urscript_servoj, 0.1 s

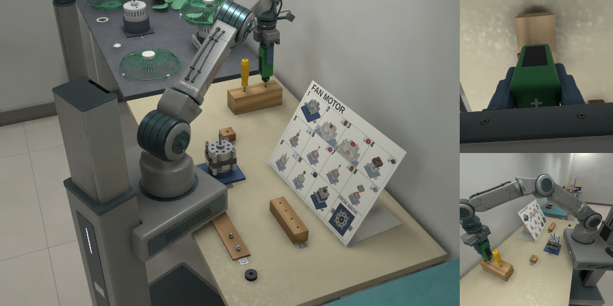R joints -9 53 23 55 -20 75 50, 687 224 183, 0 -1 -100, -35 -94 1, 42. Torso joints 472. Base. Camera -666 -1029 1112, 55 59 -59, 73 -69 -1
servoj([-0.1654, 0.9243, 0.4069, 0.9668, -0.3462, 1.3095, 0.8680])
rq_move(158)
set_torso([0.472])
set_base([0.000, 0.000, 0.0000])

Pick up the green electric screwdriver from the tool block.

servoj([-0.1662, 0.9179, 0.4077, 0.9582, -0.3435, 1.3231, 0.8657])
rq_move(181)
set_base([0.000, 0.000, 0.0001])
